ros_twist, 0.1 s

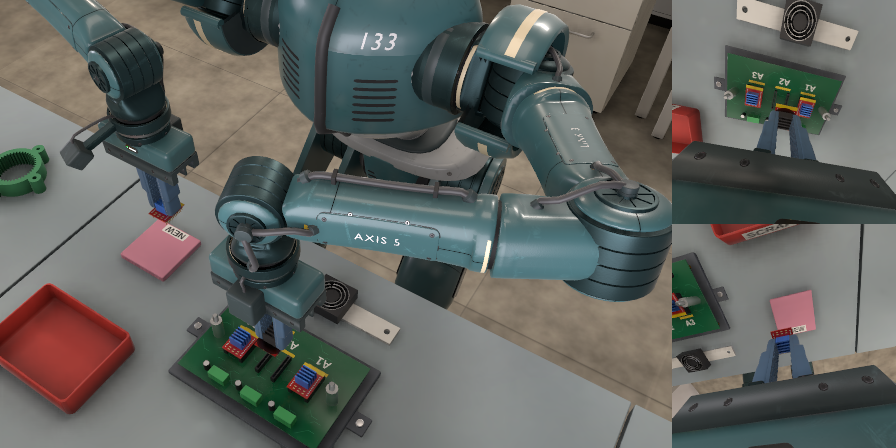R 348 -120 108, 1 0 -100, 0 -100 0, 17. L 429 115 102, 1 0 -100, 1 100 0, 17. Base. Camera 730 391 733, -56 -36 -75, -54 84 0

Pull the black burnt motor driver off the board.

right_twist: {linear: {x: 0.080, y: 0.203, z: 0.001}, angular: {x: 0.00, y: 0.00, z: 0.00}}
right_gripper: {position: 0.001}
left_twist: {linear: {x: 0.000, y: 0.204, z: 0.014}, angular: {x: 0.00, y: 0.00, z: 0.00}}
left_gripper: {position: 0.000}
cmd_vel: {linear: {x: 0.000, y: 0.000}, angular: {z: 0.00}}
